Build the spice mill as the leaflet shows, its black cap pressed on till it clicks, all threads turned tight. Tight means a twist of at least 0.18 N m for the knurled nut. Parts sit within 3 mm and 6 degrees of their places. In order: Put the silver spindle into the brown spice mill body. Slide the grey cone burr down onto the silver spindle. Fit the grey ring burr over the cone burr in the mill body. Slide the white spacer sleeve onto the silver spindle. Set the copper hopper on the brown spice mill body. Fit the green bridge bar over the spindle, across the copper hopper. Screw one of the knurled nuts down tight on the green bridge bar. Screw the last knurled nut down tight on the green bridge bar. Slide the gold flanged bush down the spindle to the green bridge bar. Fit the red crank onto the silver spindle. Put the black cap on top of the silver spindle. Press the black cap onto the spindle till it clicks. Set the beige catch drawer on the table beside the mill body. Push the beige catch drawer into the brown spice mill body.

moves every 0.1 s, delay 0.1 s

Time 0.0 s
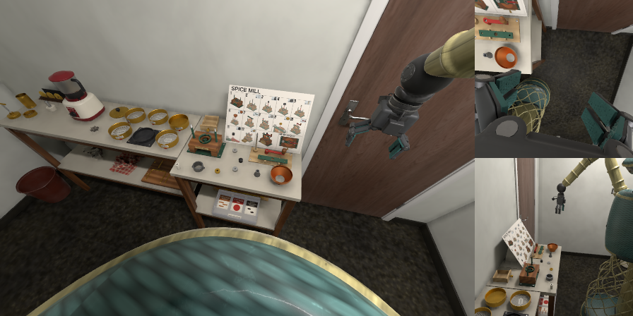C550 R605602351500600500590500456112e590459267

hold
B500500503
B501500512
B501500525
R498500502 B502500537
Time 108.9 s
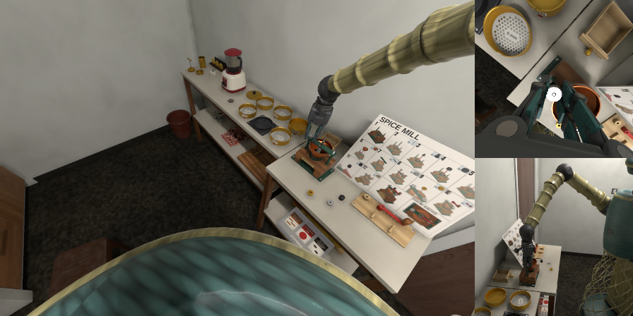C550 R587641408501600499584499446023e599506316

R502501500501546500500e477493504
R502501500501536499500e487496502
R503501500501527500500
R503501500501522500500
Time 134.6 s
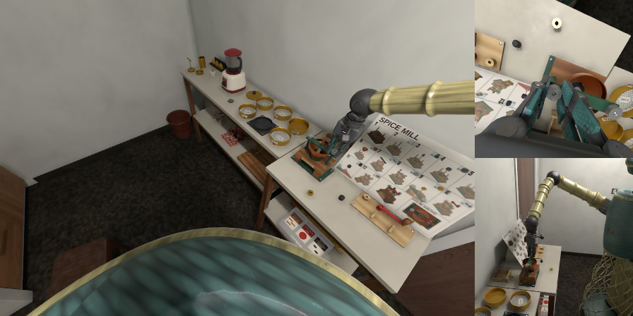C550 R606641383500600500445500583023e648521288

R500500500499555500500
R500500500499555500500e481481507
R500500500499554500500
R500500500499555500500e477480509
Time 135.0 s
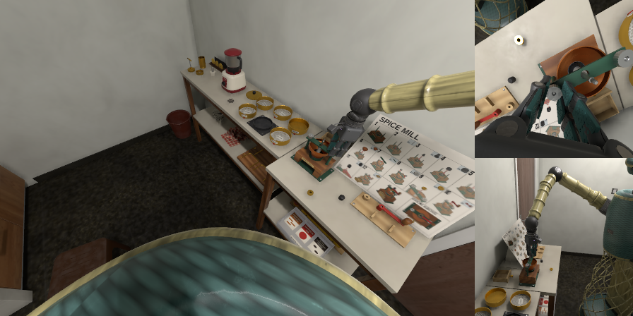C550 R606640383499600500525500597023e641513290

R500500500499556500500
R500500500499557500500e472480511
R500500500499557500500
R500500500499558500500
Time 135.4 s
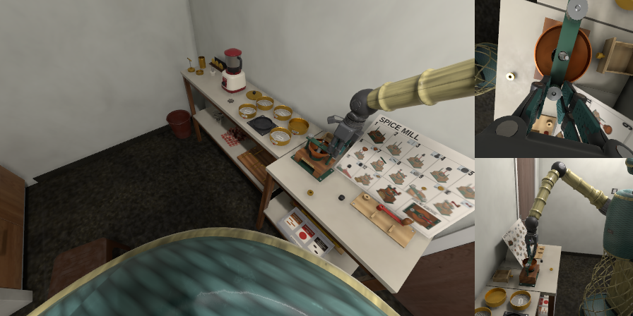C550 R606640383499600500589501545023e630504294

R500500500499558500500e466482512
R500500500499557500500
R501500500499557500500
R501500500499556500500
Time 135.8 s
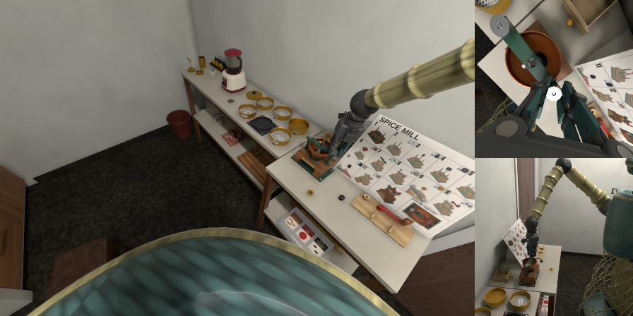C550 R605641383499600500592501460023e615496299

R501500500499557500500e461489513
R501500500499557499500
R501500500499557499500e459493513
R501500500499557499500
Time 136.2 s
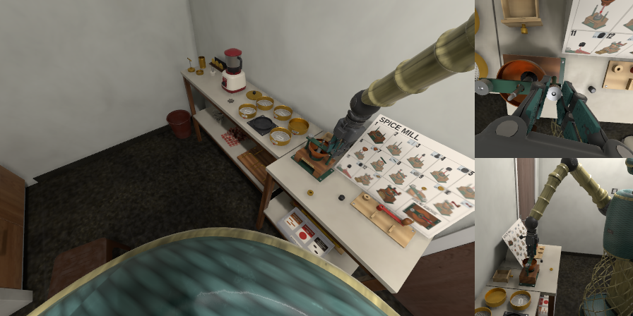C550 R605641383499600501529501404023e598491305

R501500500499557499500
R501500500499556499500
R502500500499557499500e459502513
R502500500499558499500
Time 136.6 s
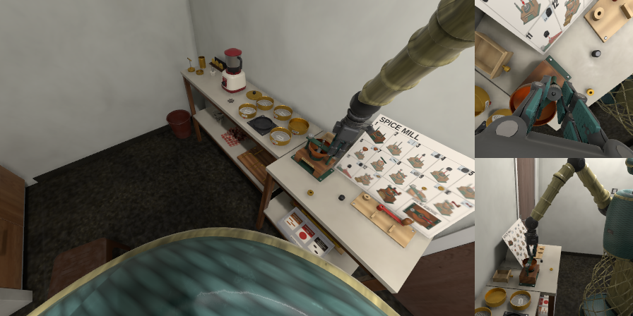C550 R605641383499600501446500416023e581489310

R502500500499557500500
R502500500500544500500
R502499500500521499500
hold
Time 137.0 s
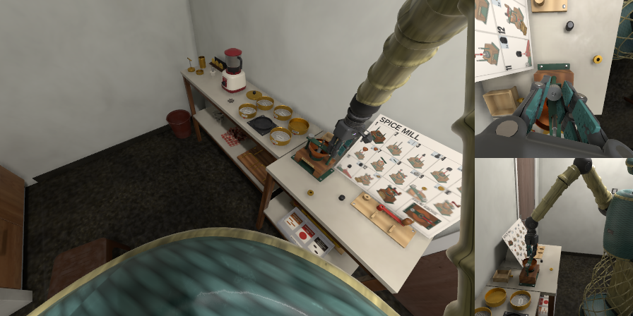C550 R605641383499600501404499473023e566491315

hold
R501500500500500500500
hold
hold
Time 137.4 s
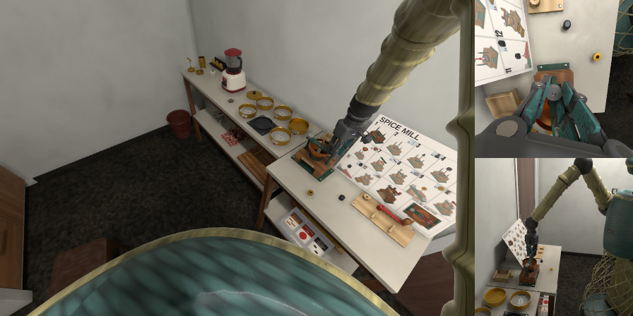C550 R605641383499600500403499475023e564492315

hold
R500500500500500500500
hold
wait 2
R500500500500500500500
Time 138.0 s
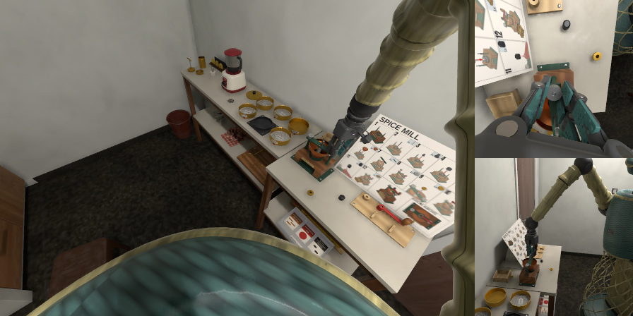C550 R605641383499600500403499476023e564492315

hold
hold
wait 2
R501500500500473499513
R502500500500450499500
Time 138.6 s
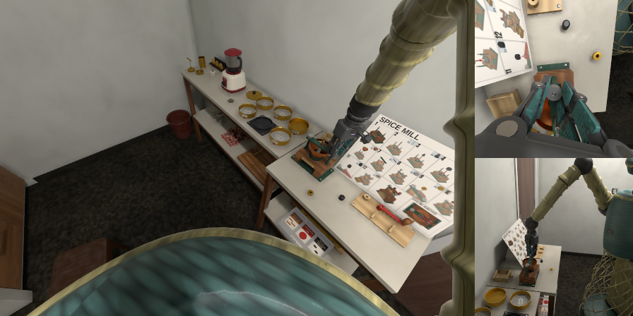C550 R605641383499600500403499477023e564492315

R502500499500444500500
R500500499500442500500e542495487
R498499500500443500500
R498499501500443500500
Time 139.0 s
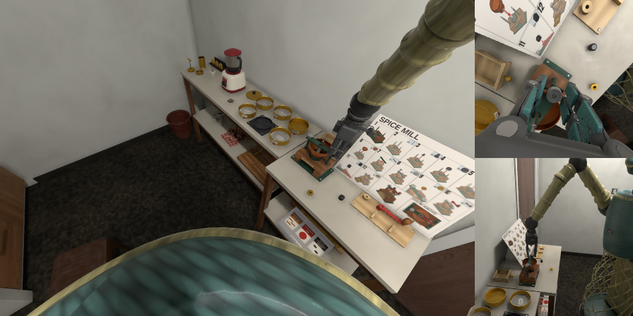C550 R606641383500600500449500414036e578489311

R499500500500443500500
R500501500500443500500e542505487
R500501500500443500500
R500500500500444500500
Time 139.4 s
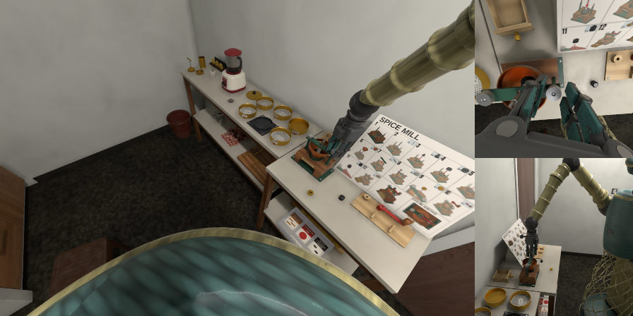C550 R606641383500600500534500406036e596490305

R499499500500443500500
R499500500500443500500e541514486
R499500500500443500500
R500500500500443500500
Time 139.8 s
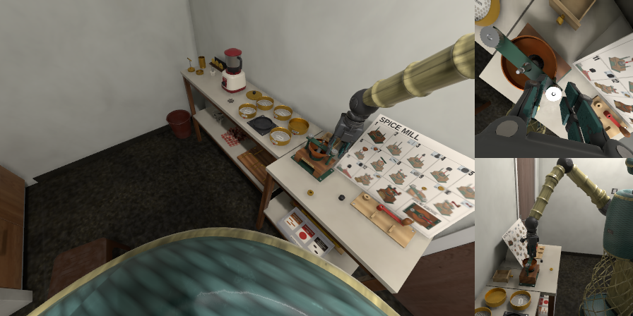C550 R606640383500600500594500465036e613495300

R500500500500443500500
R499500500500444500500e536521488
R499500500500443501500
R500501500500443501500
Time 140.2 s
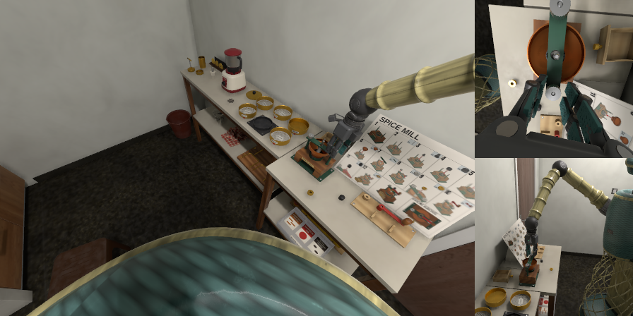C550 R606640383500600500587500549036e629503295

R500500500501445500500
R499499500501445500500e523520491
R498500499500446500500
R499500500500446500500e519521493
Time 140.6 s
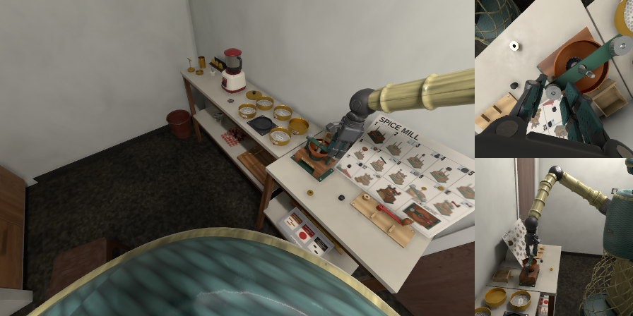C550 R606641383500600500520500598036e640512291

R500500500501445500500
R500500500501445500500e516519494
R499500500500447500500
R499500500500448500500e512517496
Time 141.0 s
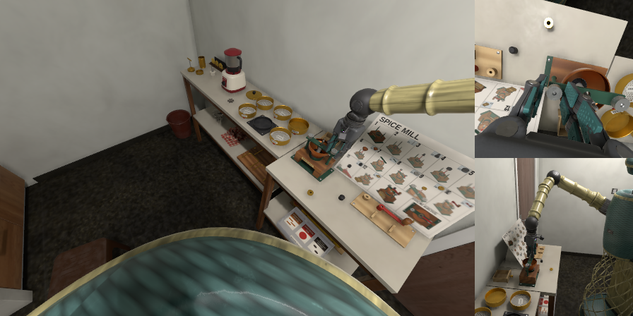C550 R606640383500600500441500581036e648520288

R499500501500457500476
R500500500500478500500
hold
hold
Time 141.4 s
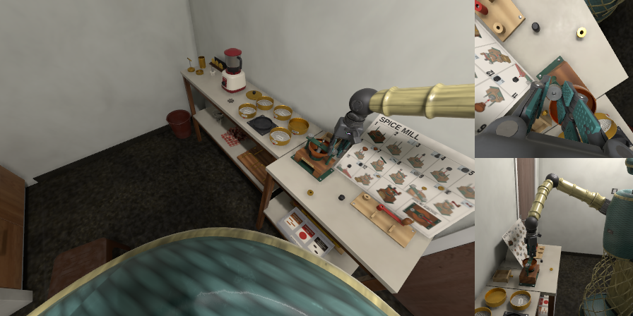C550 R605641383500600499406500534024e651526287

hold
hold
R500500500500522500500e497495501
R500500500500544500500
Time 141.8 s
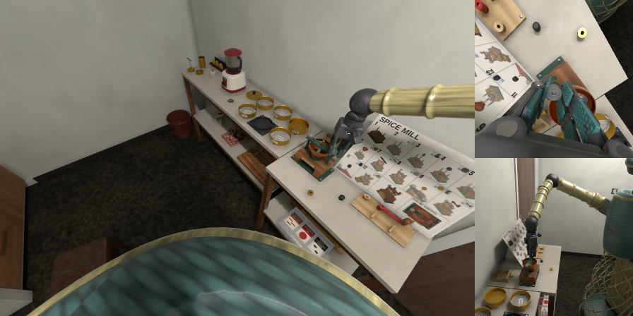C550 R606641383500600500408500538023e651526287

R500500500500551500500e489485504
R500500500500552500500
R500500500500553500500e486483505
R499500500500554500500
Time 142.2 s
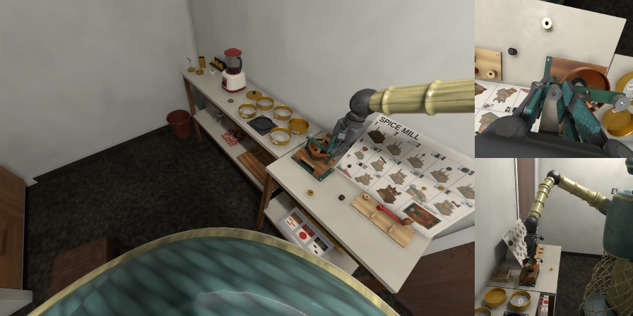C550 R606641383500600500461500592023e647519288

R499500500499554500500
R499500500499554500500e481482507
R499500500499555500500
R500500500499556500500
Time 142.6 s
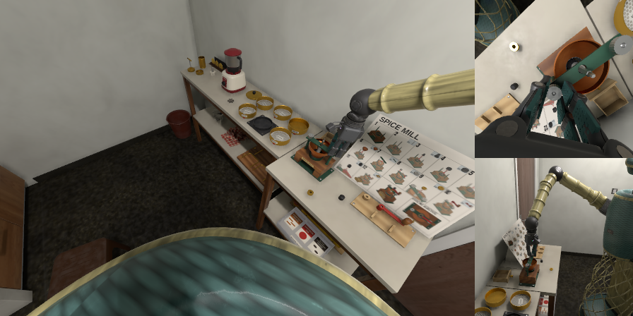C550 R606640383499600500542500591023e639511291

R500500500499557500500e473480511
R500500500499557500500
R500500501499557500500
R500500501499557500500e467482512
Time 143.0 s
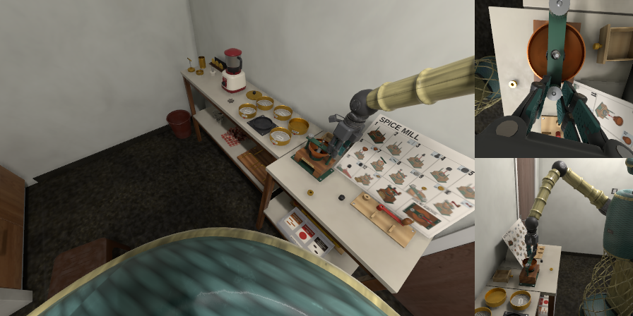C549 R606641383499600500596501528023e627502295

R500500501499557500500
R500500501499558500500
R501500501500557500500
R501500501500557500500e462488512
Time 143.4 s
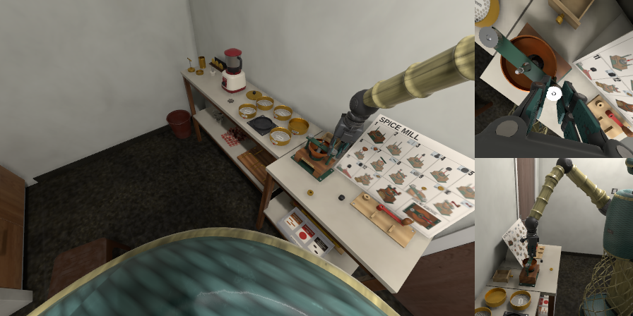C549 R605641383499600500583501444023e612495301

R501500501500557500500
R501500500499557500500e461493513
R502500500499557500500
R502500500499557499500
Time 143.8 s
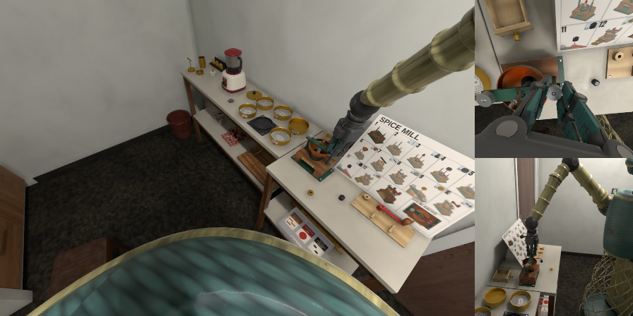C550 R605641383499600500510501401023e596490306

R502500500499557499500e458499513
R502500500499558499500
R502500500499558499500
R502500500499558499500e457506514
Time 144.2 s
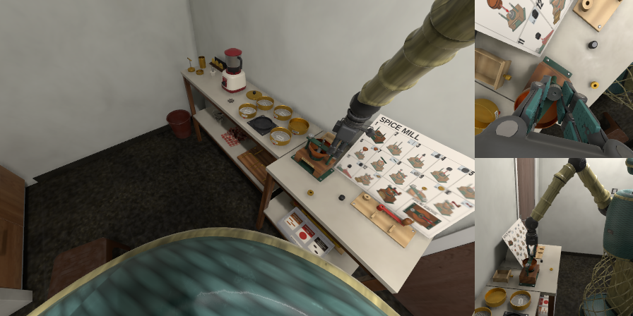C550 R605641383499600501431500428023e579489311

R502499500499547499500
R503499499499524499500
hold
hold
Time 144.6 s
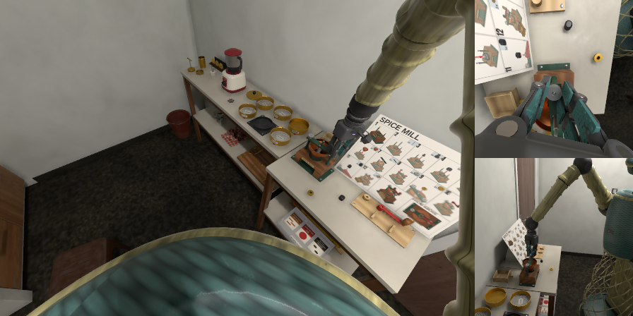C550 R605641383500600500404500474023e566492315

R501500499500500500500
hold
hold
hold
R500500500500500500500
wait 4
R500500500500500500500
hold
hold
hold
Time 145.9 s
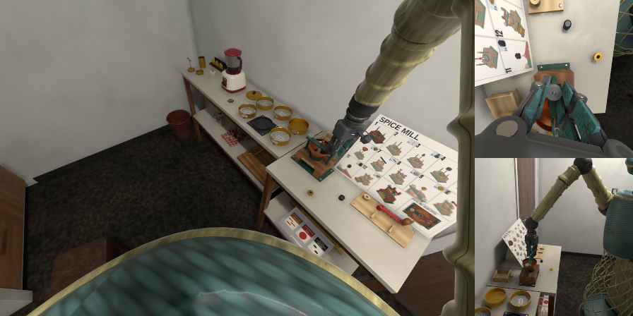C550 R605641383500600500403500475023e565492315

R501500500500474500513
R502500499500450500500
R502500499500442500500
R500500499500442500500e541496487
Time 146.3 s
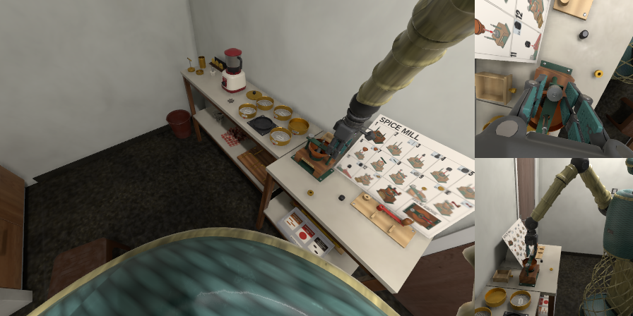C550 R606641383500600500425500434036e572490313

R498499500500442500500
R499499500500443500500
R500500500500443500500e541503487
R499501500500443500500
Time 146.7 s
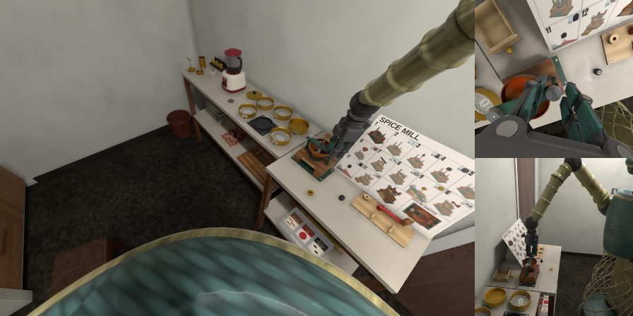C550 R606641383500600500504500400036e589490308

R499501500500443500500
R499500500500443500500e541510487
R499499500500444500500
R500500500500447500476
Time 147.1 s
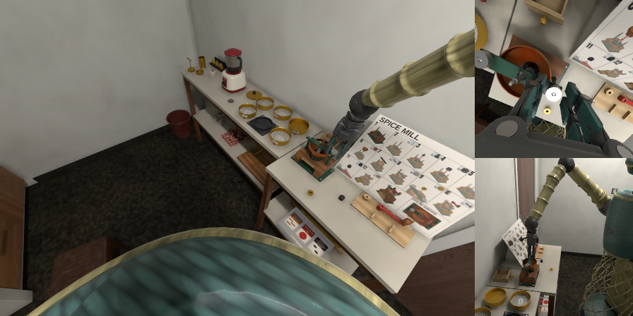C550 R606641383500600500579500439036e607493302

R500500500501467500500
R499500500500488500500
hold
hold
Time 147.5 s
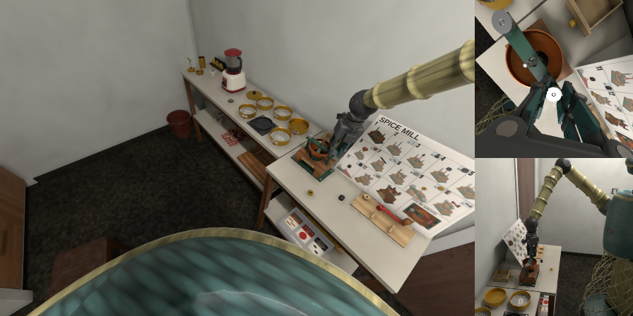C550 R606641383500600500597500476023e616496299

hold
hold
R500500499500525500500e488495503
R500500499500550500500
R500500500500558500500
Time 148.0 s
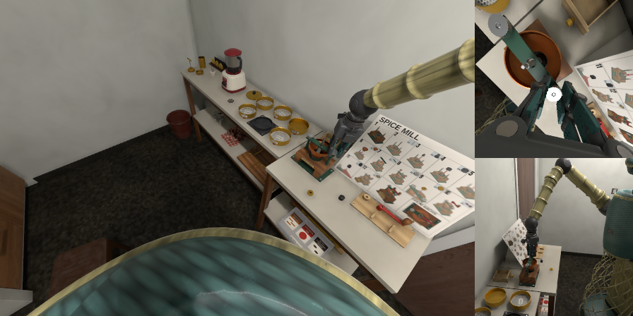C550 R605641383499600500592501461023e614495300

R500499500500557500500
R501499500500543500500
R501499500499528500500
R501499500499521500500
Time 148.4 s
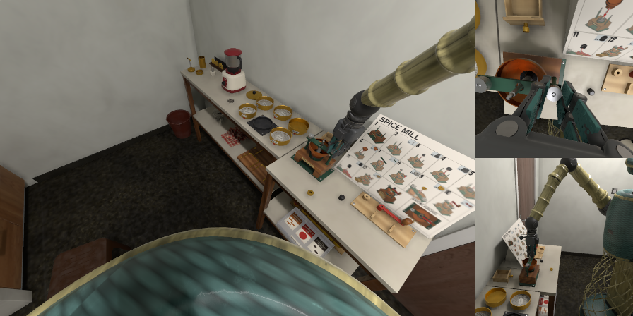C550 R606641383499600501539501408023e599491305

R501499500500520500500e487498504
R501499500500520499500
R501499500500521499500
R501499500500521499500
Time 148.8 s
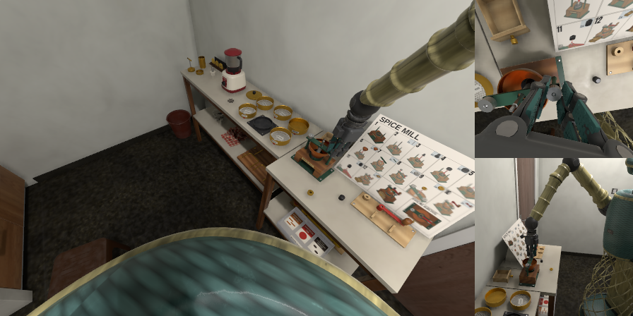C550 R605641383499600500510501400023e593490307

R501499500500520500500e488499504
R501499500500520500500
R501499500500520499500
R501499500500520499500
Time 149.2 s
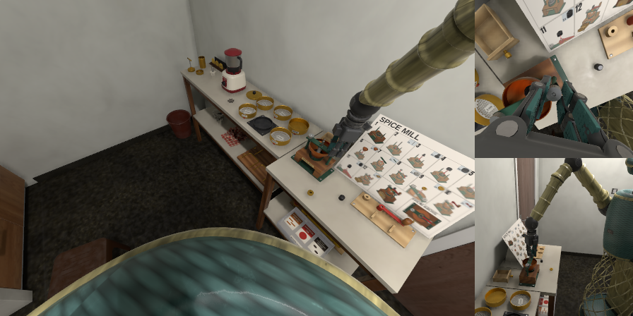C550 R605641383499600501480500402023e587490308

R501499500500520500500
R501499500500521500500
R501499500500521500500e487500504
R501499500499520499500
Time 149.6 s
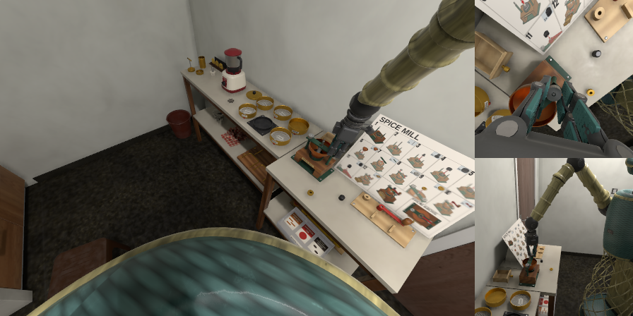C550 R605641383499600501452500412023e581490310

R502499500499521499500
R502499500500521500500
R502499500500520500500
R501500500500498500500
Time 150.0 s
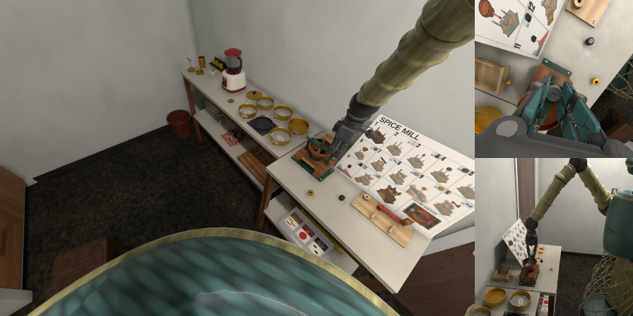C550 R605641383499600500429500430023e576490312

hold
hold
hold
hold
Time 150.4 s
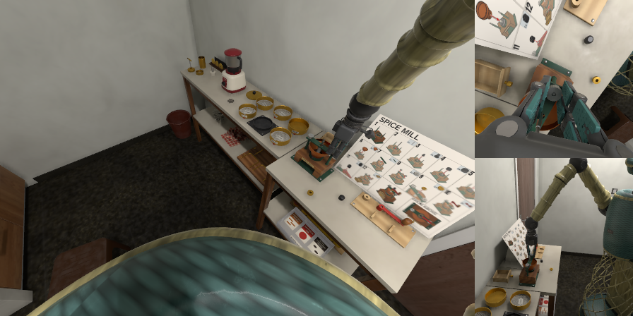C550 R605641383499600500429499429023e575490312

R501500500500502500500
R501500500500505500500
R501500500500506500500
R501500500500506499500
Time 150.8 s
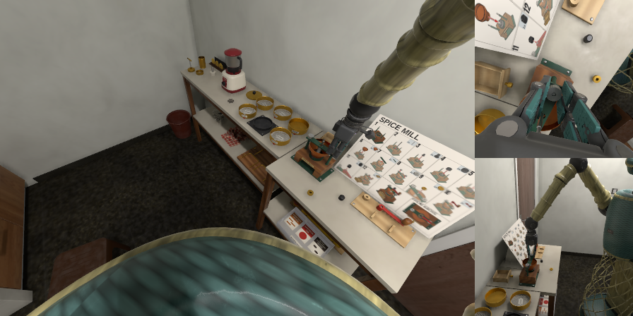C550 R605641383499600500427499432023e575490312

R501500500500505499500
hold
hold
R501500500500501500512
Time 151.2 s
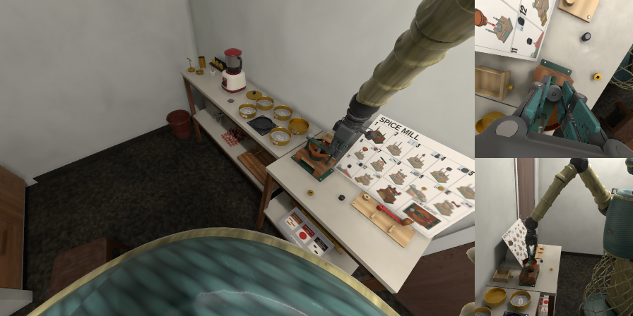C550 R605641383499600500424500435023e574490313

hold
hold
hold
R499497499
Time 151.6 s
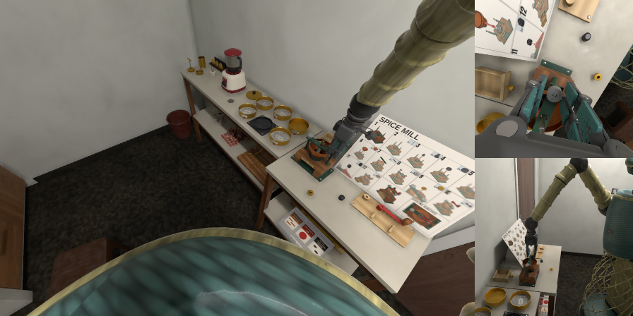C550 R605641383499600500423499436035e573490313

R499492499
R498485498500496500500
R497478496500491500500
R493480490500488500510
